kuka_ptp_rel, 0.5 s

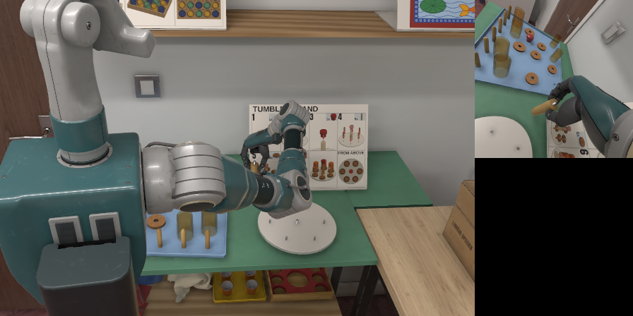R joints 35 43 -4 60 72 -89 -72, 565 -412 1063, -1 -1 -100, 54 84 -1, 18, tips 15 29 125, 24 63 126, 5 61 125, -10 42 56, -22 42 51. Torso joints 917. Base. Camera -535 -111 1867, 81 -18 -56, -19 -98 4

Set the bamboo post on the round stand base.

PTP_REL {A1 -8.78, A2 9.92, A3 6.50, A4 -3.82, A5 8.40, A6 -8.70, A7 -18.28}
GRIP(3.4)
